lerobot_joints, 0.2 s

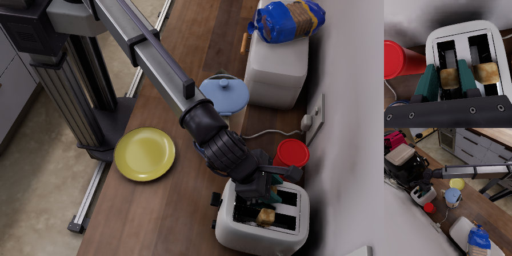R joints 46 199 200 31 -62 -53, 721 -584 197, 65 -2 -76, -3 -100 0, 34. Torso joints 765. Base. Camera 593 -875 878, -10 52 -85, 98 19 0
{"j1.pos": 46.5, "j2.pos": 199.5, "j3.pos": 200.2, "j4.pos": 31.3, "j5.pos": -62.1, "j6.pos": -52.6, "grip.pos": 36, "t1.pos": 764.9, "forward.pos": 0.0, "left.pos": 0.0, "turn_left.pos": 0.0}

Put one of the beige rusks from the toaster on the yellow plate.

{"j1.pos": 46.4, "j2.pos": 199.9, "j3.pos": 200.6, "j4.pos": 31.3, "j5.pos": -62.0, "j6.pos": -52.5, "grip.pos": 27, "t1.pos": 763.6, "forward.pos": 0.0, "left.pos": 0.1, "turn_left.pos": 0.0}
